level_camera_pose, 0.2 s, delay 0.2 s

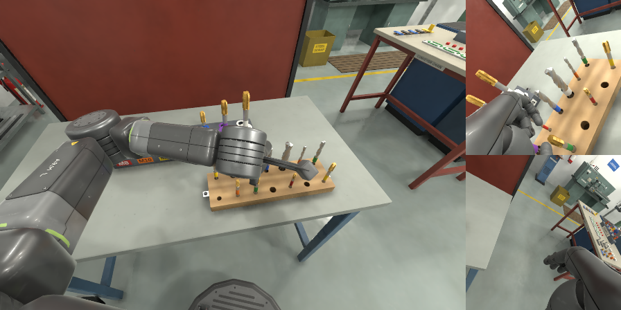R 555 174 138, 0 100 0, 18 0 98, 96, tips 15 -12 123, 21 106 124, 4 106 125, -13 107 122, -28 104 102. L 60 402 295, 1 100 5, -33 5 -94, 14, tips 17 -27 107, 17 -68 108, 6 -44 74, -10 -40 66, -21 -39 60. Base. Head 11 46. Camera 528, -1 75 66, 100 1 0
R639543284500600500518500598096t500500500i500500500m500500500r500500500l500500500 L515600324501600505467505406014t500500500i500500500m500500500r500500500l500500500 B500500500 E500500

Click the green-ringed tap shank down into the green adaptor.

L515607323501600505468505405009t500496500i500504500m500500499
